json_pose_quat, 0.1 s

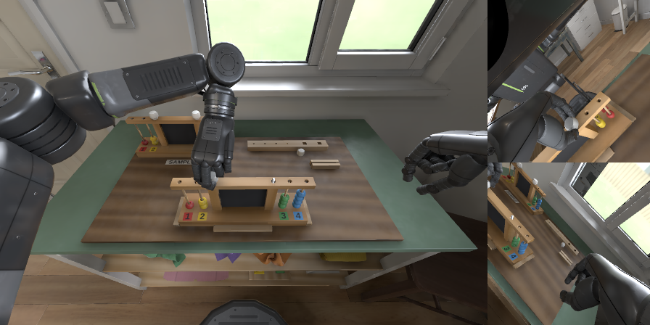R 360 -329 224, 0 0 -100, 96 27 1, 5, tips 15 32 125, 16 61 125, 6 44 74, -10 40 66, -21 39 60. L 413 72 178, 0 0 -100, 98 -20 0, 19, tips 16 -30 125, 24 -64 125, 6 -64 125, -10 -43 56, -22 -42 51. Base. Head 0 37. Camera 159 -2 488, 69 0 -72, 0 -100 0
{"right": {"position": [0.360, -0.329, 0.224], "rotation": [0.000, 0.605, 0.796, 0.003], "gripper": 0.005, "thumb": [0.015, 0.032, 0.125], "index": [0.016, 0.061, 0.125], "middle": [0.006, 0.044, 0.074], "ring": [-0.010, 0.040, 0.066], "little": [-0.021, 0.039, 0.060]}, "left": {"position": [0.413, 0.072, 0.178], "rotation": [0.000, 0.775, 0.632, -0.002], "gripper": 0.019, "thumb": [0.016, -0.030, 0.125], "index": [0.024, -0.064, 0.125], "middle": [0.006, -0.064, 0.125], "ring": [-0.010, -0.043, 0.056], "little": [-0.022, -0.042, 0.051]}, "base": [0.000, 0.000, 0.000], "head": [-0.001, 0.647]}

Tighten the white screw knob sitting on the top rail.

{"right": {"thumb": [0.014, 0.032, 0.125], "index": [0.015, 0.061, 0.126], "little": [-0.021, 0.039, 0.059]}, "left": {"position": [0.413, 0.072, 0.179], "rotation": [-0.001, 0.772, 0.635, 0.004], "gripper": 0.005, "thumb": [0.015, -0.044, 0.121], "index": [0.023, -0.057, 0.123], "middle": [0.006, -0.058, 0.123], "ring": [-0.010, -0.043, 0.055], "little": [-0.021, -0.041, 0.052]}}
